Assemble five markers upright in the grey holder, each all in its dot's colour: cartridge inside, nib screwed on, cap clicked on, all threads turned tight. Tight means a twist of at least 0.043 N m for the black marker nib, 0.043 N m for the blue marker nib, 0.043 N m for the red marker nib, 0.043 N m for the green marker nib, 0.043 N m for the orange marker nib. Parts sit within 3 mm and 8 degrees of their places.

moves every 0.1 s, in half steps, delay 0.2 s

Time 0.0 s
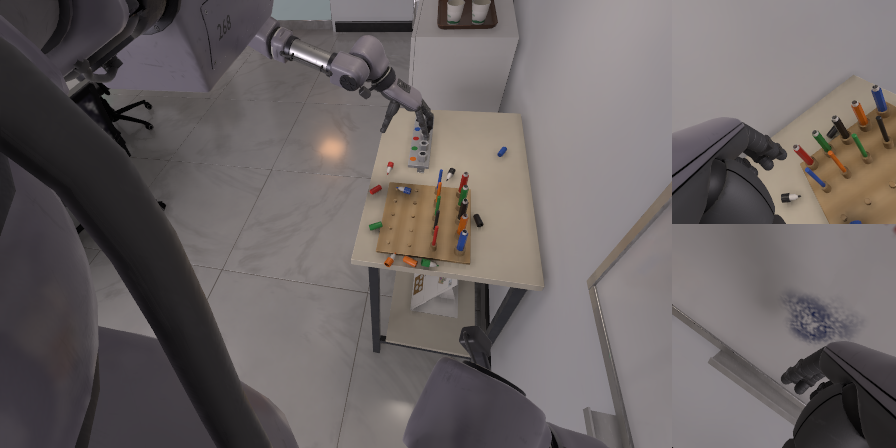C550 R543619260500600500598500478096t515488623i526605624m505606625r484606622l460602603e480502249 L530652455500600500403500522096t515512623i526395624m505394625r484394622l460398603e432581481

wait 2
R499498496
R496496489497500499500
R495492481494498496500
R491490476492498495500
R488488470492498495500
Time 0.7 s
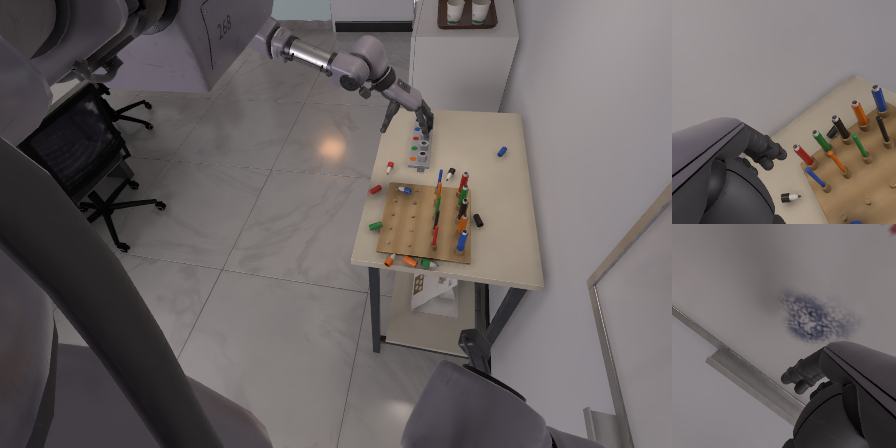C550 R542618259501600499598499478096t515488623i526605624m505606625r484606622l460602603e479502248 L531652455500600500403500522096t515512623i526395624m505394625r484394622l460398603e432581481

R484488465490496495500
R481486458487496494500
R476486456484496493500
R473484453484498491500
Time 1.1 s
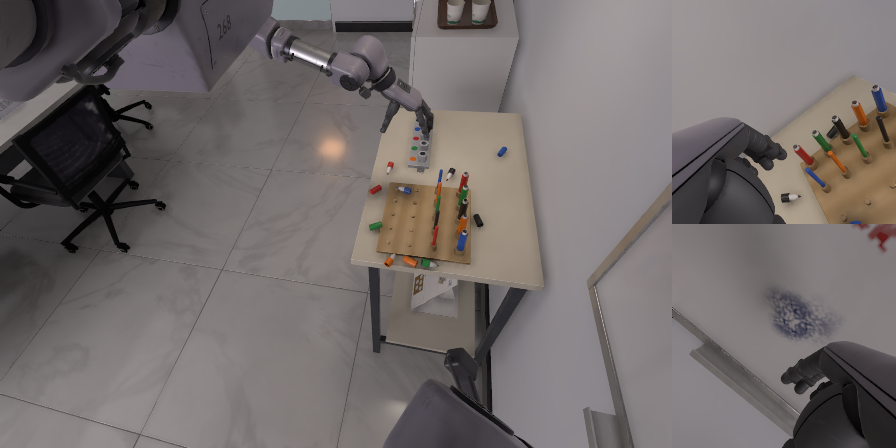C550 R540616252504600492598494481096t515488623i526605624m505606625r484606622l460602603e471503244 L531652455500600500403500522096t515512623i526395624m505394625r484394622l460398603e432581481

R468486452482498492500
R465488454481498495500
R460492453479496495500
R457496457477498496500
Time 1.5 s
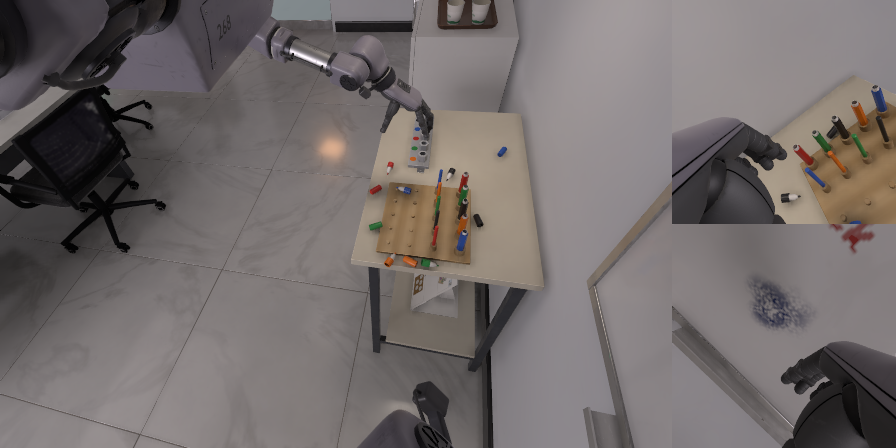C550 R533612240510597478598486484096t515488623i526605624m505606625r484606622l460602603e450510239 L531652455500600500403500522096t515512623i526395624m505394625r484394622l460398603e432581481

R457498461477500496500
R458498469481506495500
R458496476486514492500
R459498484491522493500
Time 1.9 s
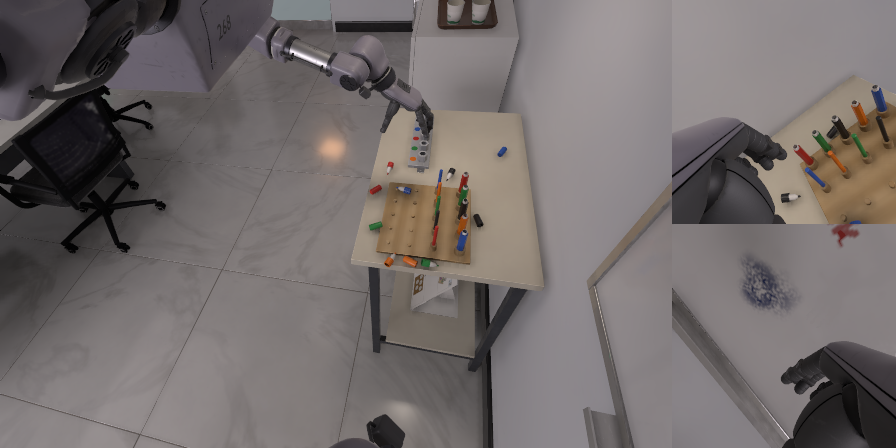C550 R525611232513593465597481487096t515488623i526605624m505606625r484606622l460602603e435518239 L530652455500600500403500522096t515512623i526395624m505394625r484394622l460398603e432581481

R462502496493524494500e427590537
R465506503495524498500e436594546
R465514516500522500500e443606557
R470518527503520501500e455610567
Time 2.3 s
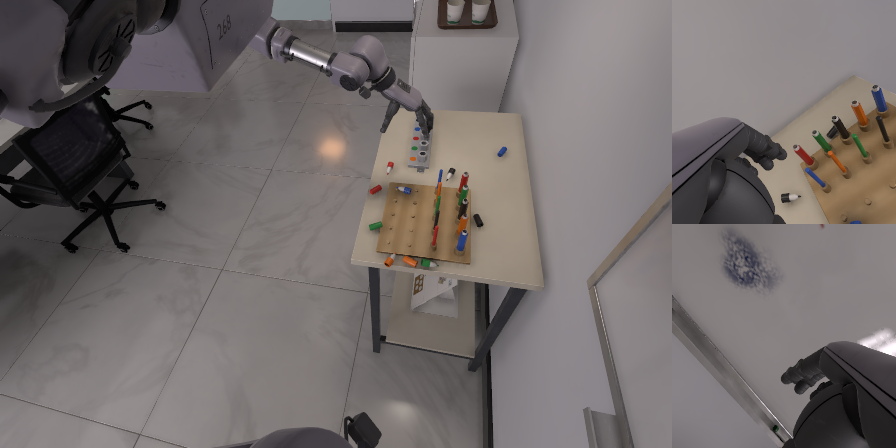C550 R516611229510590457593476471096t515488623i526605624m505606625r484606622l460602603e413542247 L531652455500600500403500522096t515512623i526395624m505394625r484394622l460398603e432581481

R474520538506518504500e466614578
R481522550509514507500
R489520560514510508500
R496520566516506507500
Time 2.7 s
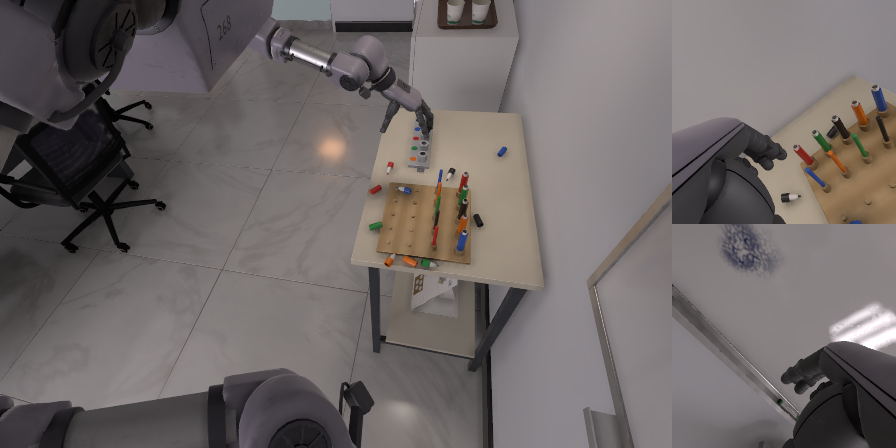C550 R510615237502592460589480459096t515488623i526605624m505606625r484606622l460602603e406565263 L530652455500600500403500522096t515512623i526395624m505394625r484394622l460398603e431581480

R502516572517502506500
R509514578518498508500
R516508580520494507500
R521502582519492505500
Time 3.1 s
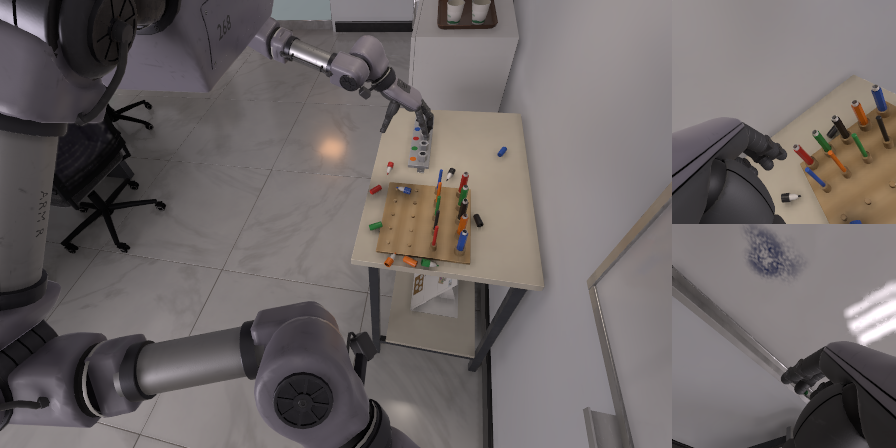C550 R510619253497596472589490455096t515488623i526605624m505606625r484606622l460602603e409585282 L530652455500600500403500522096t515512623i526395624m505394625r484394622l460398603e432581480

R523498581519490503500
R522494579518486502500
R523488575517484500500
R522486569517486500500
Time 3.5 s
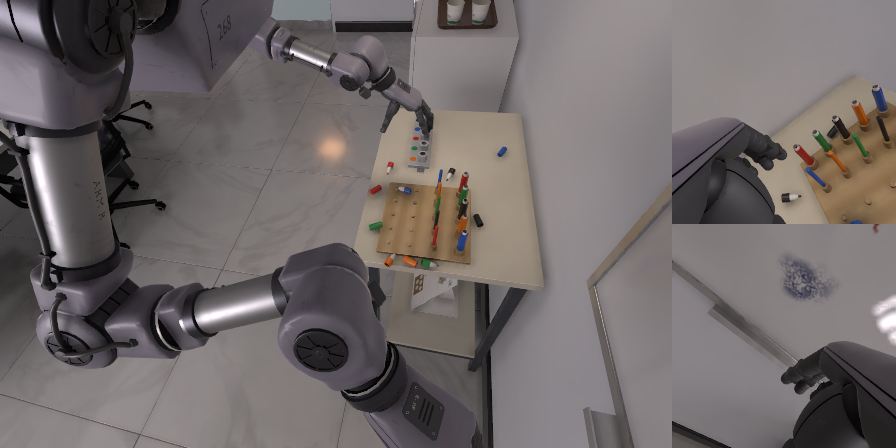C550 R514619269496599483591497460096t515488623i526605624m505606625r484606622l460602603e416595297 L531652455500600500403500522096t515512623i526395624m505394625r484394622l460398603e431581480

R523486564514486499500
R522486556512486497500
R518484547510488498500
R515486539510490498500
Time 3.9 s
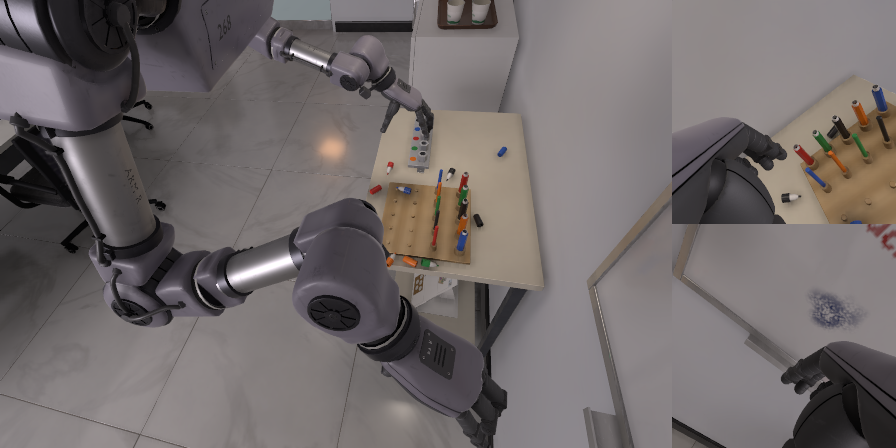C550 R520616284498600494596500471096t515488623i526605624m505606625r484606622l460602603e427602314 L531652455500600500403500522096t515512623i526395624m505394625r484394622l460398603e432581480

R512488530507492497500
R506492521506494498500
R503496512502496499500
R501498504
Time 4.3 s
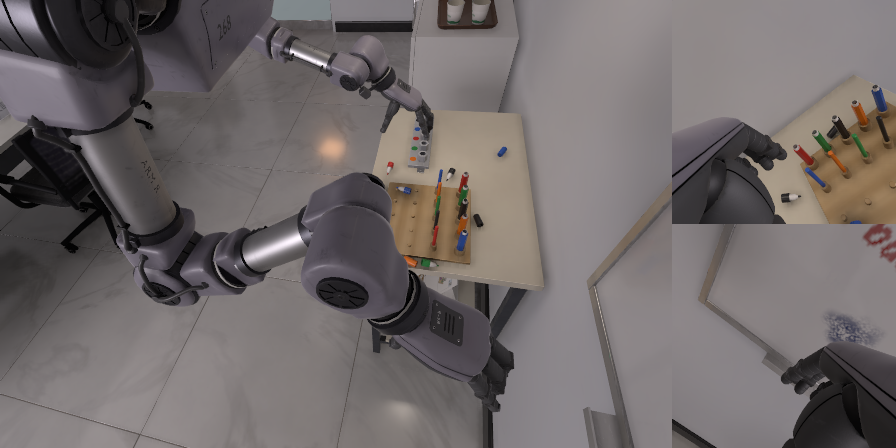C550 R522614291500600500597500477096t515488623i526605624m505606625r484606622l460602603e432604321 L530652455500600500403500522096t515512623i526395624m505394625r484394622l460398603e432581481

hold
hold
hold
B497501499
B490504495
